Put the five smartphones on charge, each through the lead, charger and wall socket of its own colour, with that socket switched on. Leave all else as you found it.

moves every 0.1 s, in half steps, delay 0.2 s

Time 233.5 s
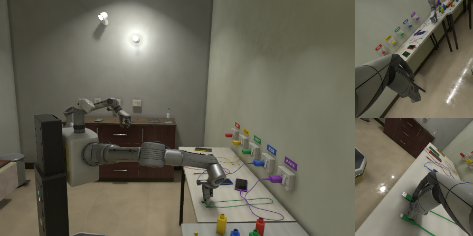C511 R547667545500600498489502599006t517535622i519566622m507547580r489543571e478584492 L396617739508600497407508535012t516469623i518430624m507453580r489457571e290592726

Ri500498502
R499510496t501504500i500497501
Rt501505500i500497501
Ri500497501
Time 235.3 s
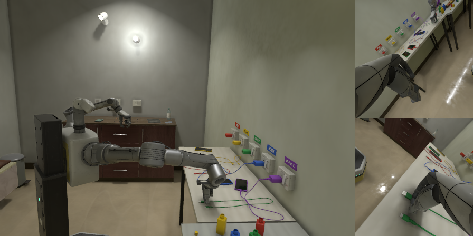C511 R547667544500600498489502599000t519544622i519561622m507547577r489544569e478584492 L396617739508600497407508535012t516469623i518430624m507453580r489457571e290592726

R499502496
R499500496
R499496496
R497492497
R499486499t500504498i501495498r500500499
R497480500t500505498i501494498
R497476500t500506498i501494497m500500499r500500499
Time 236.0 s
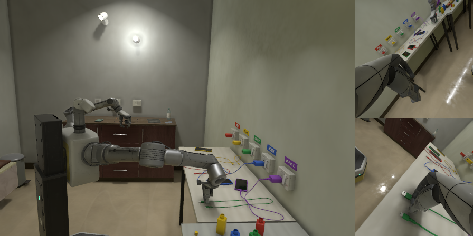C511 R547666544500600498489502599000t519544622i519561623m507547577r489544569e478584491 L396616739508600497407508535012t516469623i518430624m507453580r489457571e290592726

R497474500t500507498i501493497r500500499
R500472500t500508497i501492496
R500478500t501509496i502491496r500500499
R497488500t501510496i502490495m500500499
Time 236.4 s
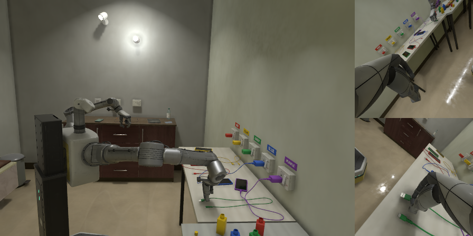C511 R547661544500600498489502599000t519544623i519560623m507547576r489544568e477583490 L396616739508600497407508535012t516469623i518430624m507453580r489457571e290592726

R497496500t501511496r500500499
Rt501512495i502489494
Rt501512495i502488494
Rt501513494i502487493m500500499r500500499
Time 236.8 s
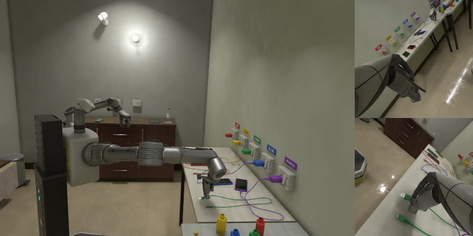C511 R547659544500600498489502599000t519545623i519560624m507547575r489544567e476582490 L396616739508600497407508535012t516469623i518430624m507453580r489457571e290592726

Rt501514493
Rt501514493i503486492
Rt501515493i503485492
Rt502516492i503485491m500500499
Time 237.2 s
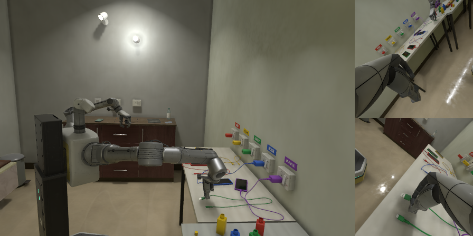C511 R547659544500600498489502599000t519545623i519560624m507547574r489544566e476582490 L396616739508600497407508535012t516469623i518430624m507453580r489457571e290592726

Rt502517492i502484490r500501499
Rt502517492
Rt502518491i504483490
Rt502519490i504482489m500501499
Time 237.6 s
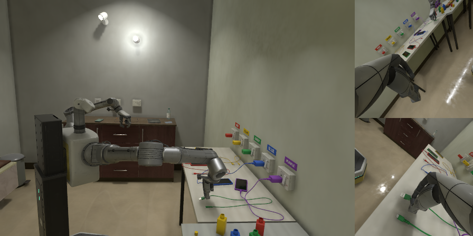C511 R547659544500600498489502599000t519544623i519560624m507547574r489545565e476582490 L396617739508600497407508535012t516469623i518430624m507453580r489457571e290592726

R500486500499504501500t502520490r500500499
R501470501499512501500t502520489i504481488
R507460507498530504500t502521489i504480487
R514456512498552510500t502522489m500500499
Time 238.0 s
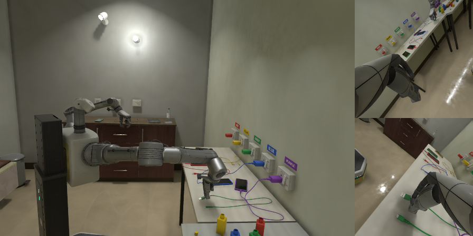C511 R547658544499600497492503600000t519544623i519560624m507548573r489545564e476582489 L396617739508600497407508535012t516469623i518430624m507453580r489457571e290592726

R520456519501566513500t502522488i504479486
R524458524501572513500t503523487i504478485r500500499
R527460524502572511500t502523487
R528462526505574512500t503524486i505477484m500500499
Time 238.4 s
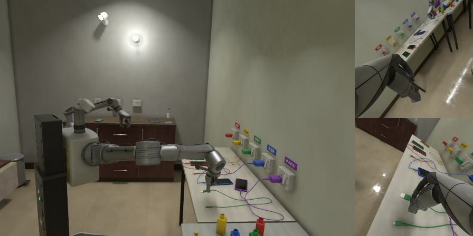C511 R550649547491600498530505595000t519545623i520560624m507548572r489545564e473580487 L396617739508600497407508535012t516469623i518430624m507453580r489457571e290592726

R530466527508574512500t503525486
R530468527508574509500t503526485i505476483
R530468527508574509500t503526485
R528468528510574508500t504527484i506475482r500501499
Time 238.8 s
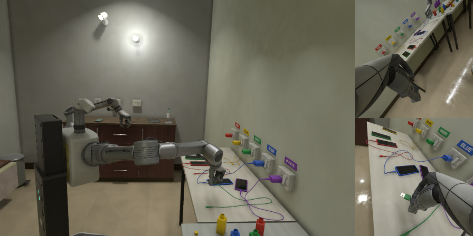C511 R557642553483598509574507567000t519545623i519560623m507548571r489545563e472579487 L396617739508600497407508535012t516469623i518430624m507453580r489457571e290592726

R528468528512574505500t504527484i506474481m499500499
R528468528514574504500t504528484e513496515
R528470528514574504500t503529483i506473480e516492521
R527470530514574501500t504530482
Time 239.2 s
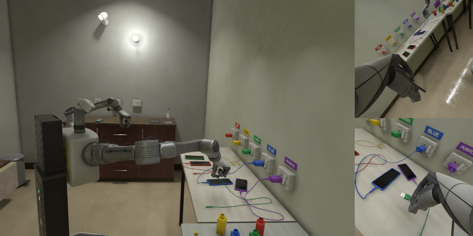C511 R563635560486596525598509519000t519545623i519559623m507548570r489546562e474579489 L396617739508600497407508535012t516469623i518430624m507453580r489457571e290591726

R525470528513576499500t504530482i507472479m500500499r500500499
R525470528514576498500t504530481i507472478
R525470531514574495500t504531480i507471477
R525470531513574494500t504532480m500501499
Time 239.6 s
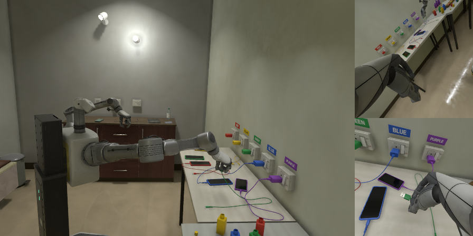C511 R570628566503592539594511467000t519545623i519560624m507548569r489546562e479578495 L396617739508600497407508535012t516469623i518430624m507453580r489457571e290591726

R524470532510574493500t504532479i507470476
R522470534509574492500t505533479e548494583
R520474531508568490500t505533478i508469474r499501499e541494581
R517476525505556490500t504533478e534496577
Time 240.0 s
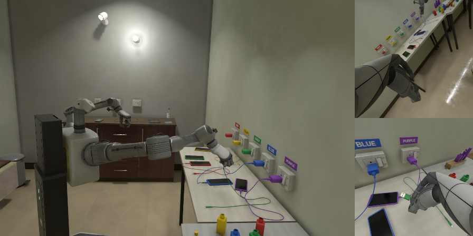C511 R577622573528588539564513424000t519545623i519560624m507549568r489546561e487578508 L396617739508600497407508535012t516469623i518430624m507453580r489457571e290591726

R511486515503536494500t504533478e524498556
R504492507501516499500t505533478
Rt505533478
Rt505533478m500500499
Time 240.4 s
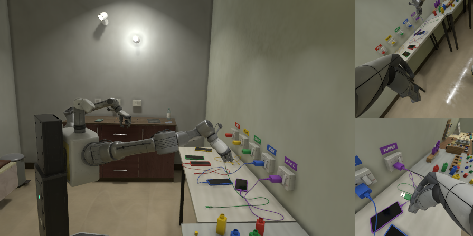C511 R581618577545584530535514407000t519545623i519560624m507549568r488547560e492577518 L396617739508600497407508535012t516469623i518430624m507453580r489457571e290591726

Rt505533478
Rt505533478
Rt505533478
Rt505533478
Rt505533478
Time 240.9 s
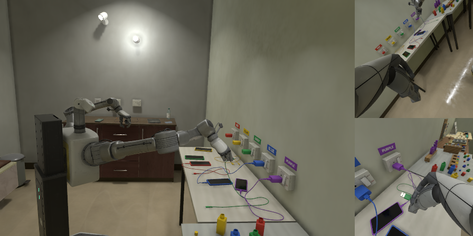C511 R581618578545584529535514407000t519545623i519560624m507549567r488547560e492577518 L396617739508600497407508535012t516469623i518430624m507453580r489457571e290591726

Rt505533478 B501501500
Rt505533478 B504504498
Rt505533478 B508510495
Rt505533478 B513515492
Rt505533478 B518520491
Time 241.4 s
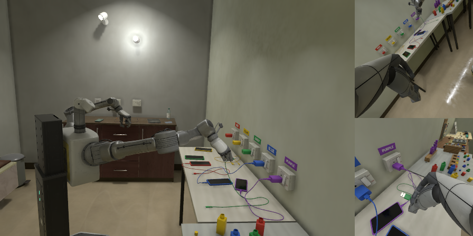C511 R581618578545584529534514407000t519545623i519560624m507549567r488547560e491577520 L397616741508600497407508535012t516469623i518430624m507453580r489457571e291591729

Rt504533478 B523525489
Rt504533478 B527530486
Rt504533478 B531534483
Rt504533478 B534538481
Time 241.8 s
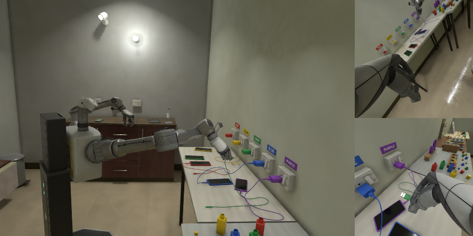C511 R581618584546584528531514406000t519545623i519560623m507549567r488547560e490577529 L403616753508600497408508538012t516469623i518430624m507453580r489457571e297591745

Rt504533478 B537541480
Rt504533478 B540544479
Rt504533478 B544547477
Rt504533478 B546550476
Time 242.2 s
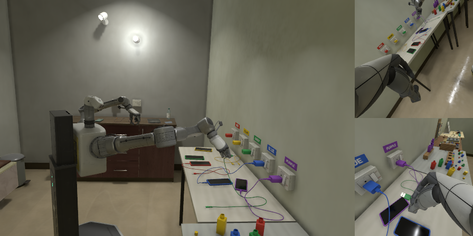C511 R582618594548584525525514404000t519545623i519560623m507549567r488547560e488577544 L414616773508600497410508544012t516469623i518430624m507453580r489457571e307591771

Rt504533478 B547552475
Rt504533478 B549553474
Rt504533478 B550554474
Rt504533478 B550554474
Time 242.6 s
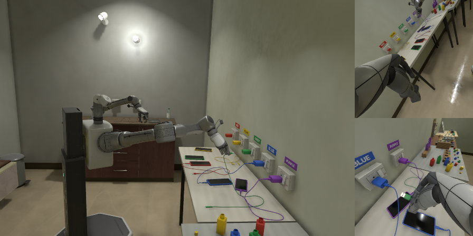C511 R584618607549584521518514403000t519545623i519560623m507549567r488547560e487577564 L430617798507600496414508550012t516469623i518430624m507453580r489457571e324591803

Rt504533478 B550554473
Rt504533478 B550554474
Rt504533478 B549553474
Rt504533478 B547552475
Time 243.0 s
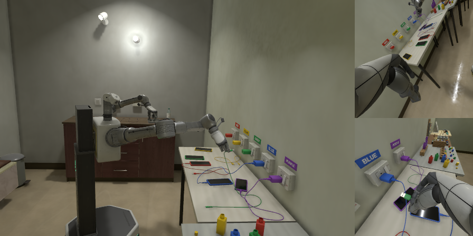C511 R588618620551584517511514402000t519545623i519560623m507549567r488547560e487577585 L449617822507600495418508557012t516469623i518430624m507453580r489457571e343591836

Rt504533478 B545550476
Rt504533479 B544548477
Rt504533479 B541544478
Rt504533479 B538541480
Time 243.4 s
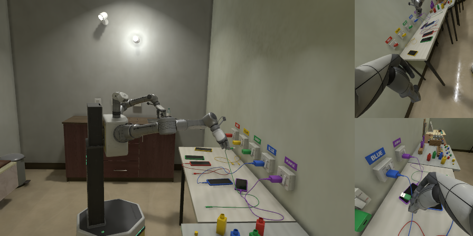C511 R592618632552584513503514401000t519545623i519560624m507549567r488547560e489577604 L468617844507600495423508563012t516469623i518430624m507453580r489457571e363591865

Rt504533479 B534538482
Rt504533479 B531534484
Rt504533479 B527529486
Rt504533479 B522525488
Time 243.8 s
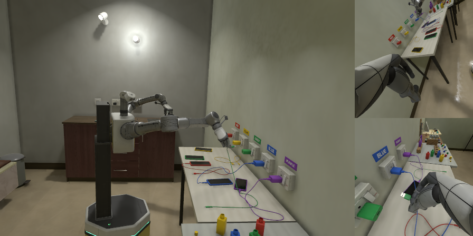C511 R596618641553584510498514401000t519545623i519560624m507549567r488547560e491577618 L484617859506600494426508567012t516469623i518430624m507453580r489457571e380591886

Rt504533479 B518520490
Rt504533479 B514515492
Rt504533479 B509510495
Rt504533479 B504506498
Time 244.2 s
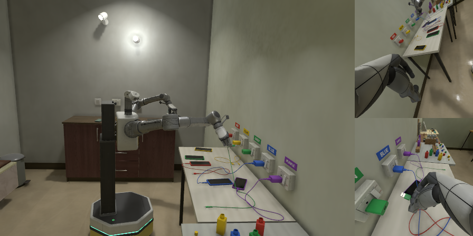C511 R598618645553584509495514401000t519545623i519560624m507549567r488547560e492577626 L493617867506600494428508569012t516469623i518430624m507453580r489457571e390591897

Rt504533479
Rt504533479
Rt504533479
Rt504533479
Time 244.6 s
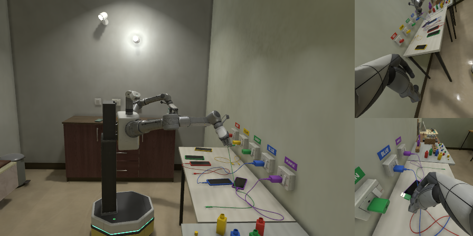C511 R598618646553584509495514401000t519545623i519560624m507549567r488547560e493577628 L494616868506600494429508569012t516469623i518430624m507453580r489457571e391591899

Rt504533479
Rt504533479
Rt504533479
Rt504533479
Rt504533479
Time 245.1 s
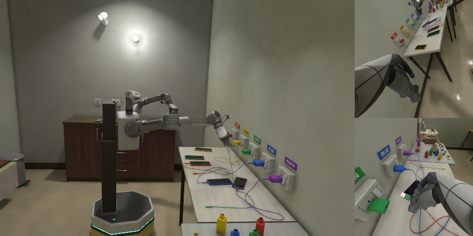C511 R598618646553584509495514401000t519545623i519560624m507549567r488547560e493577628 L494617868506600494428508569012t516469623i518430624m507453580r489457571e391591899

R497498500t504533479
R501502501t504533479
R508514506t504533479
R518530514t504533479
R530548521t504533479
R534556526t504533479
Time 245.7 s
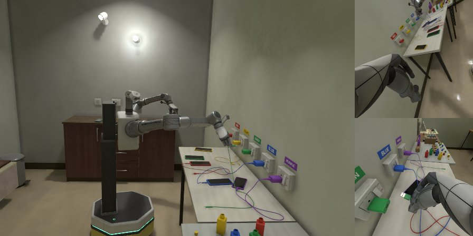C511 R599620647553584509495514401000t519545623i519560624m507549567r488547560e495578629 L494617868506600494428508569012t516469623i518430624m507453580r489457571e391591899

R530548521t504533479
R518530514t504533479
R505512506t504533479
Rt504533479
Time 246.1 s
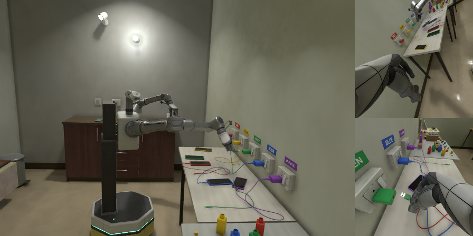C511 R606631652553585509494514401000t519545623i519560624m507549567r488547560e501583634 L494617868506600494428508569012t516469623i518430624m507453580r489457571e391591899

R497498500t504533479
R499498501500498500500t504533479
Rt504533479
R499498499t504533479
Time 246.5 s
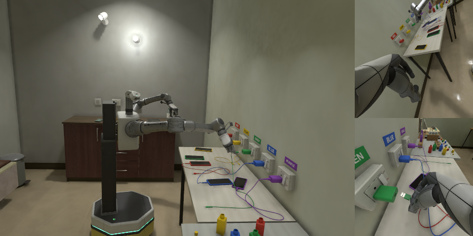C511 R607632652553584509495514401000t519545623i519560624m507549567r488547560e501583635 L494617868506600494428508569012t516469623i518430624m507453580r489457571e391591899

Rt504533479
Rt504533479
Rt503533479
Rt503533479
Rt503533479
R500498500501500499500t503533479
R504498499503496497500t503533479
R507498499504494499500t503533479
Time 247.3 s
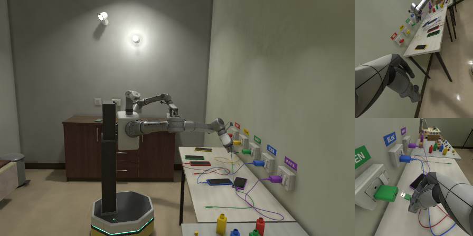C511 R607632652553584509495514401000t519545623i519560624m507549567r488547560e501583634 L494617868506600494428508569012t516469623i518430624m507453580r489457571e391591899

R510498499506494500500t503533479
R508496500504494499500t503533479
R506496500503496497500t503533479
R503496500503498497500t503533479
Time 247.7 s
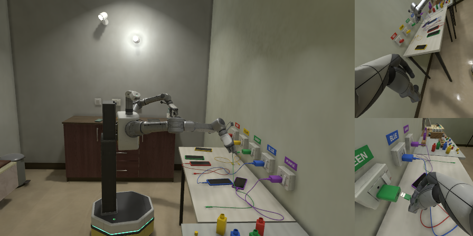C511 R609632653553584515500517401000t519545623i519560624m507549567r488547560e501584634 L494617868506600494428508569012t516469623i518430624m507453580r489457571e391591899

R501498499t503533479
R501498499t503533479i508468473
R503498500t503533479
R501498501t503533479
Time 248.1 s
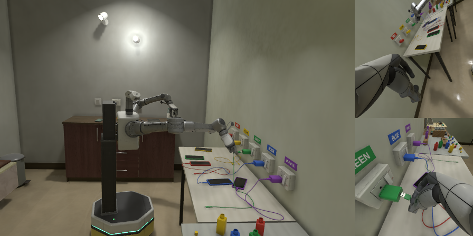C511 R610632653553583516501519402000t519545623i519560624m507549567r488547560e501584634 L494617868506600494428508569012t516469623i518430624m507453580r489457571e391591899

R499500501t503532479
R497500503t503532479
R497502503t503533479
R500498500498496507500t503533479e511494515
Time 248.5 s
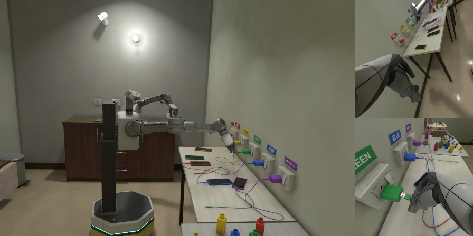C511 R611632653554583516501518402000t519545623i519560624m507549567r488547560e501584634 L494617868506600494428508569012t516469623i518430624m507453580r489457571e391591899

R503492497496490520500t503532479
R504484496496486528500t503532479
R506484495497484532500t503532479
R506486495497486527500t503532479
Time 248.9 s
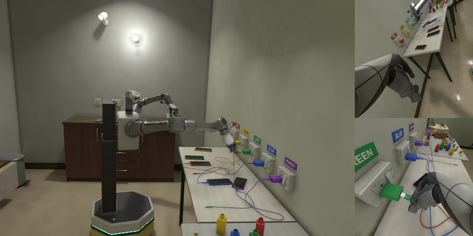C511 R611631653542589517505517401000t519545623i519560624m507549567r488547560e504582638 L494616868506600494429508569012t516469623i518430624m507453580r489457571e391591899

Rt503533479
R501496499t503533479
R501496499500500500500t503532479
Rt503532479
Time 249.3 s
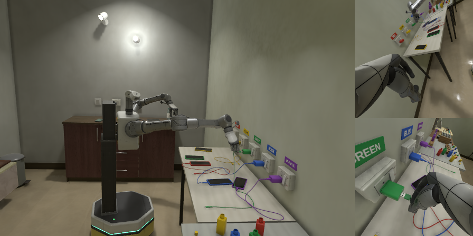C511 R611630652530594518509516402000t519545623i519560624m507549567r488547560e507582643 L494617868506600494429508569012t516469623i518430624m507453580r489457571e391591899

Rt503533479
Rt503533479
R499498499500502497500t503533479
R494496497500504494500t503532479
R492500497501508486500t503532479
